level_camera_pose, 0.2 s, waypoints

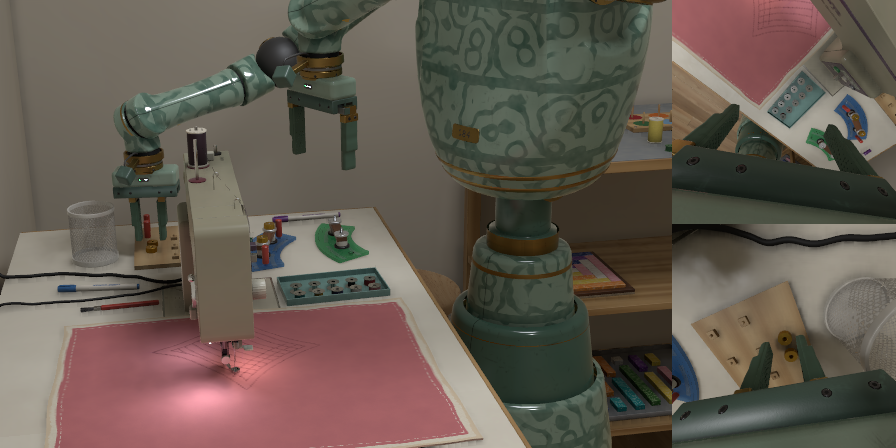R -344 653 1849, 1 100 0, -100 1 0, 32. L -29 444 1605, 0 100 0, -63 0 78, 110. Base. Camera 696, -1 33 94, 100 2 0
R414663712501600500400501500032 L493611651500600500437500578110 B500500500

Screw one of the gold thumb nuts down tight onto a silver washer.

hold
